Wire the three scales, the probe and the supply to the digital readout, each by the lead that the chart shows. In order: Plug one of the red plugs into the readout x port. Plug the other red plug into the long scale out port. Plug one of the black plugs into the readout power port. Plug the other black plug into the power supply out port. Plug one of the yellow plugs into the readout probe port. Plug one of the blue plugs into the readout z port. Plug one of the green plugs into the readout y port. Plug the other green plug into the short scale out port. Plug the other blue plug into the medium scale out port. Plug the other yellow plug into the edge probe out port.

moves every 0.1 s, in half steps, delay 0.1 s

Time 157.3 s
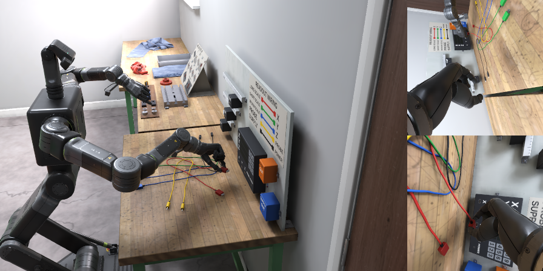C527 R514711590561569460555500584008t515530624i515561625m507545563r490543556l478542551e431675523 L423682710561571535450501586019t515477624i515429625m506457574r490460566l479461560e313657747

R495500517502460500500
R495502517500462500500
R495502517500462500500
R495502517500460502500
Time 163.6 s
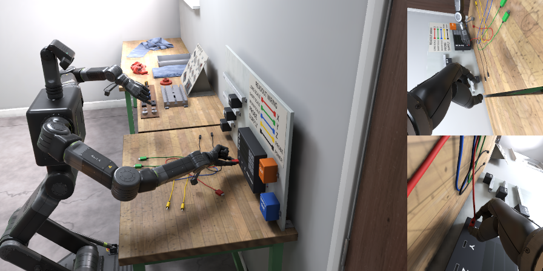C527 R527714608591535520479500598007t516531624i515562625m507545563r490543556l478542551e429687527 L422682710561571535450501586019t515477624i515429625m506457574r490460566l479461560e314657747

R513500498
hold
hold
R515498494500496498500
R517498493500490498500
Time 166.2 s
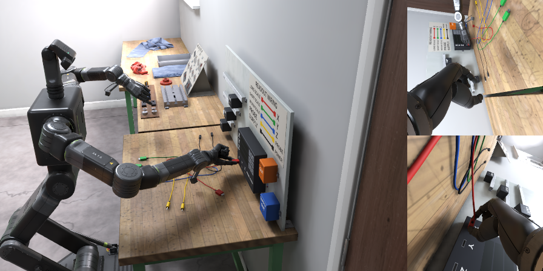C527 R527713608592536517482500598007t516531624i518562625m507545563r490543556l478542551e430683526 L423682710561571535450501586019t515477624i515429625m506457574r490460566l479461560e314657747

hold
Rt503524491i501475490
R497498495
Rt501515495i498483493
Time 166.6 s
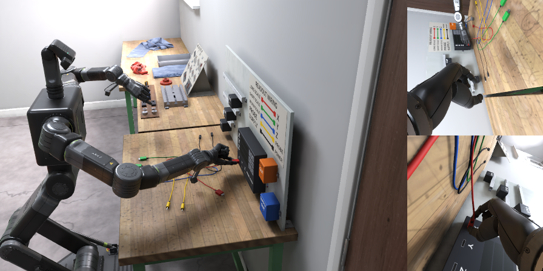C527 R527713608592535517482500598007t519531624i524561626m507545563r490543556l478542551e430683526 L423682710561571535450501586019t515477624i515429625m506457574r490460566l479461560e314657747

Rt497503499i493496498
Rt497500500i494502500
Rt500499500i499502500
Rt500499500i499502500
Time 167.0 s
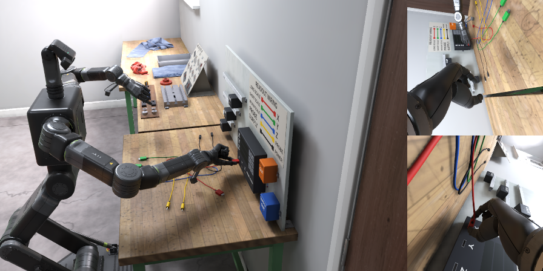C527 R527713608592536517482500598010t516529624i519564626m507545563r490543556l478542551e430683526 L423682710561571535450501586019t515477624i515429625m506457574r490460566l479461560e314657747

Rt500498500i499502500
Rt500496500i499504500m500499503r500498502l500499502
Rt499496500i497504499m500499506r500498504l501498503
Ri497502499m500500507r500498507l501498506
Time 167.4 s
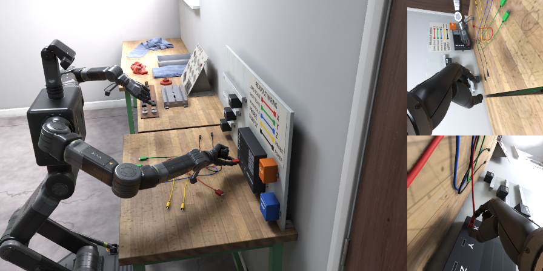C527 R527713607592536517482501598014t516527624i518568626m507544564r490542557l478541552e430683526 L423682710561571535450501586019t515477624i515429625m506457574r490460566l479461560e314657747

Rm500500506l500500504
R490492498t499499500i499501500m499500506l500500503
R471480493499500504500m499499504r500500502l500500502
R451466490498500512500t500499500m500500502r500500502e493444456
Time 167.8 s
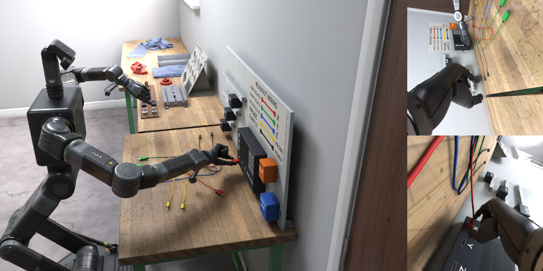C527 R526712607592536517482501598017t515525624i515569625m506544572r490541563l478540557e430682525 L423682710561571535450501586019t515477624i515429625m506457574r490460566l479461560e314657747

R443458488498502524500m500500501r500500502e491450460
R447460487496504534500t500498500i500501500l501500501
R456464482496510536500
R465474478495518530500
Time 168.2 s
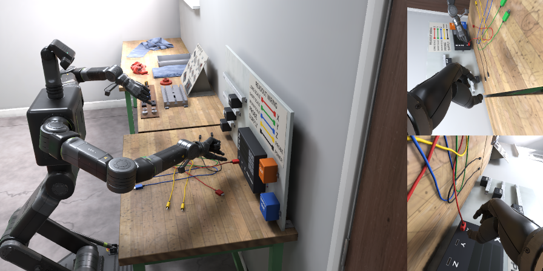C527 R515705605585552514483500599018t515523624i515571625m506543574r490541565l479540559e429672518 L422682710561571535450501586019t515477624i515429625m506457574r490460566l479461560e314657747

R479486470497528518500l500499501
R490494464500536510500
R494500462501538504500
R496500465502538500500
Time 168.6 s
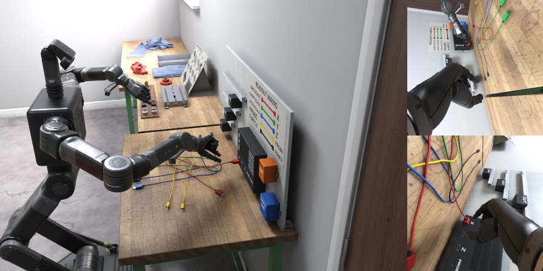C527 R511703598579561497504501600019t515523624i515571625m506543574r490541566l478539560e427669514 L422682710561571535450501586019t515477624i515429625m506457574r490460566l479461560e314657747

R498502465500538500500
R500502465500540500500
R499502467500538500500
R499504467500538498500
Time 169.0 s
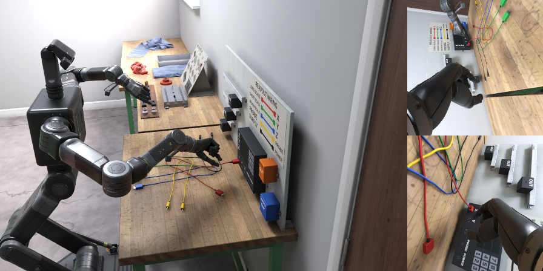C527 R510704590575562476530500595019t515523624i515571625m506543574r490541566l478539560e426673513 L422682710561571535450501586019t515477624i515429625m506457574r490460566l479461560e314657747

R499504467500538498500
R500506465500538500500
R500506464500538500500e508506514
R500512462500538500500e506506511
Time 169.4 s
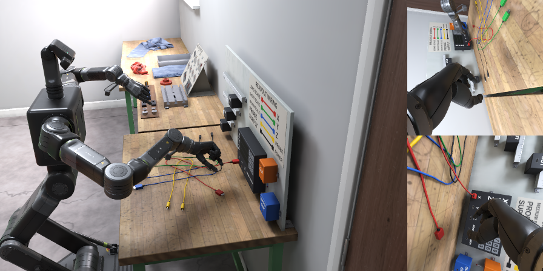C527 R510705583568561459552500586019t515523624i515571625m506543574r490541566l478539560e426676515 L422682710561571535450501586019t515477624i515429625m506457574r490460566l479461560e314657747

R499518461500534500500
R498524463500528500500
R499522467500522500500
R500518474500516500500
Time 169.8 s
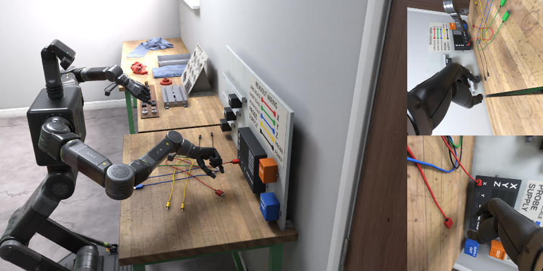C527 R509709575555561444572499570019t515523624i515571625m506543574r490541566l478539560e427678517 L422682710561571535450501586019t515477624i515429625m506457574r490460566l479461560e314657747

R500510486
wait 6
R500500500
hold
hold
R500498498
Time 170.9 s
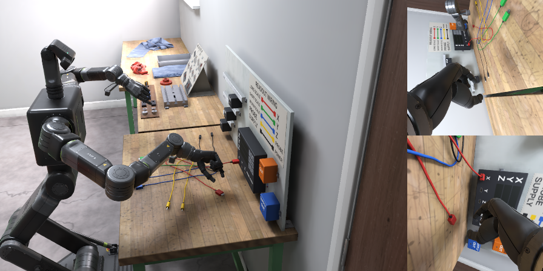C527 R509711572552561441575500566019t515523624i515571625m506543574r490541566l478539560e426680517 L422682710561571535450501586019t515477624i515429625m506457574r490460566l479461560e314657747

R500500498
R500514498504500503500
R501536496509498508500
R501550496510498510500
R501554494509498510500
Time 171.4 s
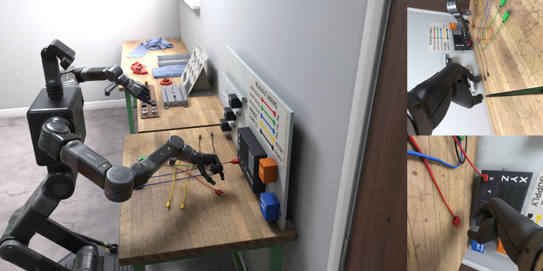C527 R509716572551565443575500566019t515523624i515571625m506543574r490541566l478539560e426681517 L422682710561571535450501586019t515477624i515429625m506457574r490460566l479461560e314657747

R500548498507498505500
R500538498
R500526500502500500500
R500518500
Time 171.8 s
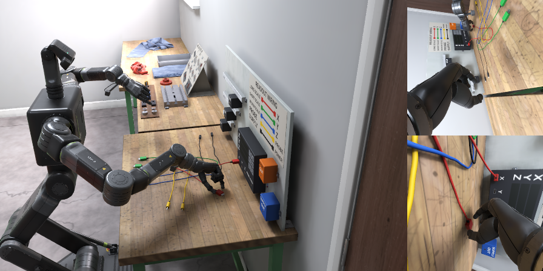C527 R509725572549569446574500567019t515523624i515571625m506543574r490541566l478539560e424684517 L422682710561571535450501586019t515477624i515429625m506457574r490460566l479461560e314657747

hold
R500502498
Rt500501500
Rt500504500i499496500
hold
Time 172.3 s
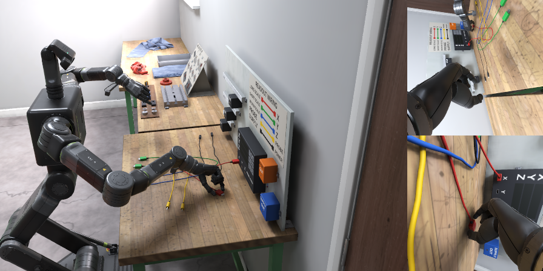C527 R510727572549569446574500567019t515523624i515571625m506543574r490541566l478539560e424686517 L422682710561571535450501586019t515477624i515429625m506457574r490460566l479461560e314657747

Rt500504500i500496500
R500498500t500504500i500495500
Ri500495500
Rt500503500i500495500
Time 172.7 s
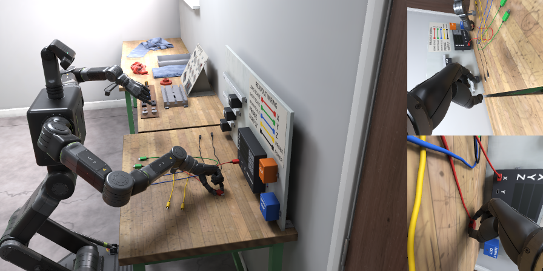C527 R510727572548569446574500567011t515528624i515566625m506543574r490541566l478539560e424686517 L422682710561571535450501586019t515477624i515429625m506457574r490460566l479461560e314657747

Rt500503500i500495500
Rt500501500i500498500
Rt501508498i502491497m500500499r500500499l501501499
Rt502515495i503485494m500500497r500500497l501500497
Rt502518494i503483493
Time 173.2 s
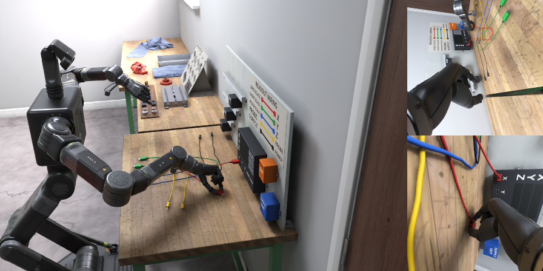C527 R510727572549569446574500567009t515529624i515563626m506543574r490541565l479539559e424686517 L422682710561571535450501586019t515477624i515429625m506457574r490460566l479461560e314657747

Rt501519494i502483494m500500497r500500497l501500497
Rt502518494m500500497r500500497l501500497
Rm500500497
Rm500500497r500500497l500500498
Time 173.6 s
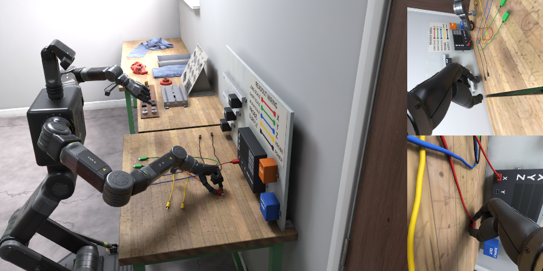C527 R510727572549569446574500567007t515530624i515562625m506544570r490541562l479539556e424686517 L422682710561571535450501586019t515477624i515429625m506457574r490460566l479461560e314657747

hold
Rt502517495m500500497r500501497l500501498
R498494498t503521493i504479492m500500497l500501498
R494484497t503522492i504478491m500500497r500501498
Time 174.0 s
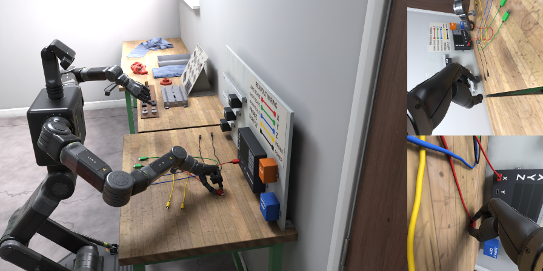C527 R510727572548569446574500567007t515531624i515562625m506544566r490541558l479540553e424686517 L422682710561571535450501586019t515477624i515429625m506457574r490460566l479461560e314657747

R490468498t503523492i504477491m500501498r500501498l500501499e502480490
R485452504500498500500m500501498l500501499
R485438518500492500500r499501499
R485428540500482502500
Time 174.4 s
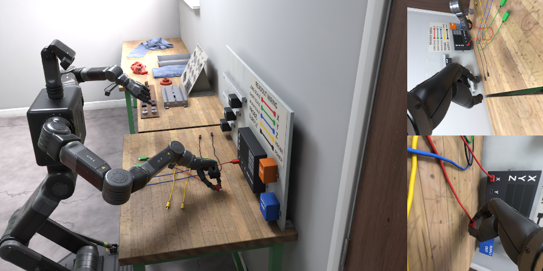C527 R507720573549569447573500568007t515530624i515561625m506545563r490542556l478541551e424682516 L423682710561571535450501586019t515477624i515429625m506457574r490460566l479461560e314657747

R488424561500474502500
R491426576500470500500
R494432582500468500500
R496434584500464500500
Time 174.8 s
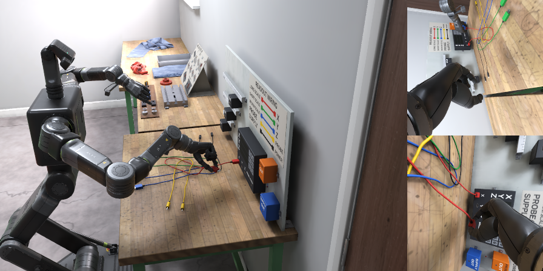C527 R505705586558569457560500580007t515530624i516561625m506545563r490542556l478541551e427677517 L422682710561571535450501586019t515477624i515429625m506457574r490460566l479461560e314657747

R498436583500464500500e525466531
R498434583502462500500e525464533
R496436581502462500500e523464532
R496436581500462500500
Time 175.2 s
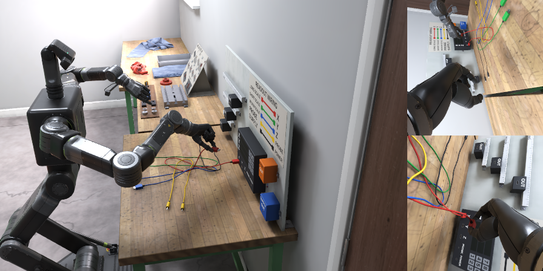C527 R505692604567569473537500593007t515530624i516561625m506545563r490542556l478541551e432671524 L423682710561571535450501586019t515477624i515429625m506457574r490460566l479461560e314657747

R497436579500464500500
R497436579502464500500
R499434579502464500500
R498434581500464500500
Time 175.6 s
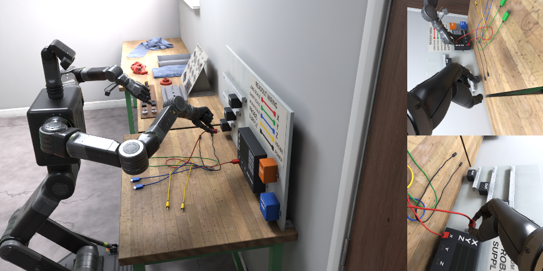C527 R504679622571569491512500599007t515530624i516561625m506545563r490542556l478541551e437664532 L423682710561571535450501586019t515477624i515429625m506457574r490460566l479461560e314657747

R498434581500468500500
R500434583502472498500
R505438578502476498500
R519454566500482500500
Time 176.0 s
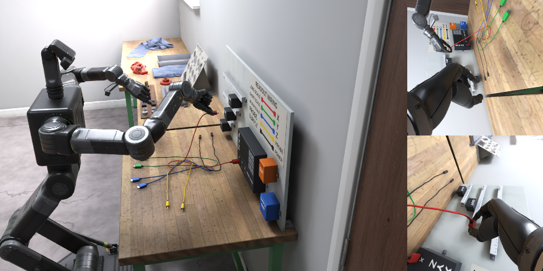C527 R504666640572569507490500600007t515530624i516561625m506545563r490542556l478541551e441657546 L423682710561571535450501586019t515477624i515429625m506457574r490460566l479461560e314657747

R532470548500488500500
R542488529
R542498513
R532500505
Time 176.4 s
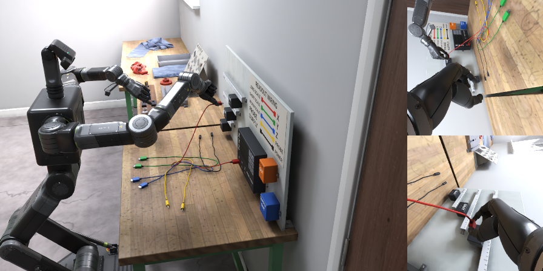C527 R511661649571570512483500599007t515530624i516561625m506545563r490542556l478541551e442653560 L423682710561571535450501586019t515477624i515429625m506457574r490460566l479461560e314657747

R520500501
hold
hold
R499498496
